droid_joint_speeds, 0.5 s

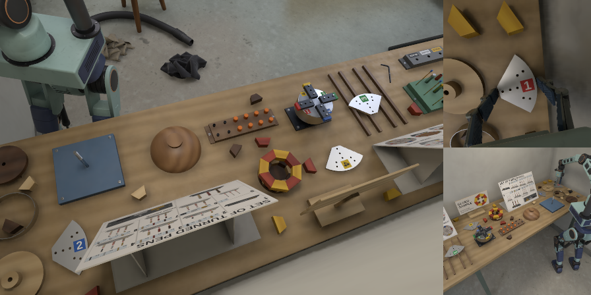R joints 8 69 21 51 -23 63 -23, 698 5 839, 0 0 -100, 54 -84 0, 99. Torso joints 377. Base. Camera 606 616 1662, -46 1 -89, -13 99 8

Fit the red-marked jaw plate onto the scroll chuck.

[0.00, 0.00, 0.00, 0.00, 0.00, 0.00, 0.00, 0.46, 0.000, 0.000, 0.000, 0.000]
